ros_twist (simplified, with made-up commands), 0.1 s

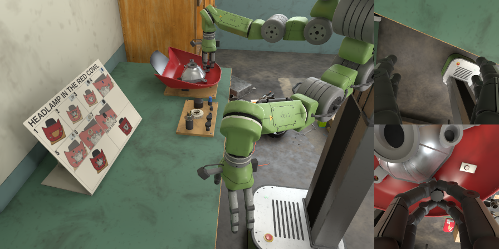R 518 -370 59, 0 0 -100, 23 -97 0, 0, tips 18 -5 147, 18 7 147, -18 7 147, -18 -5 147. L 362 506 126, 0 0 -100, 36 -93 0, 126, tips 18 74 147, 18 -74 147, -18 -74 147, -18 74 147. Base. Camera 386 979 730, 14 -78 -61, -99 -17 -2

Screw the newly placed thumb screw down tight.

right_twist: {linear: {x: 0.011, y: -0.005, z: -0.001}, angular: {x: 0.03, y: -0.03, z: -1.83}}
right_gripper: {position: 0.000}
right_thumb: {thumb_x: 0.000, thumb_y: 0.101, thumb_z: -0.092}
right_index: {index_x: 0.000, index_y: -0.126, index_z: -0.143}
right_middle: {middle_x: 0.000, middle_y: -0.127, middle_z: -0.143}
right_ring: {ring_x: 0.000, ring_y: 0.131, ring_z: -0.144}
left_twist: {linear: {x: 0.000, y: 0.000, z: 0.000}, angular: {x: 0.00, y: 0.00, z: 0.00}}
left_gripper: {position: 0.126}
left_thumb: {thumb_x: 0.000, thumb_y: 0.000, thumb_z: 0.000}
left_index: {index_x: 0.000, index_y: 0.000, index_z: 0.000}
left_middle: {middle_x: 0.000, middle_y: 0.000, middle_z: 0.000}
left_ring: {ring_x: 0.000, ring_y: 0.000, ring_z: 0.000}
cmd_vel: {linear: {x: 0.000, y: 0.000}, angular: {z: 0.00}}
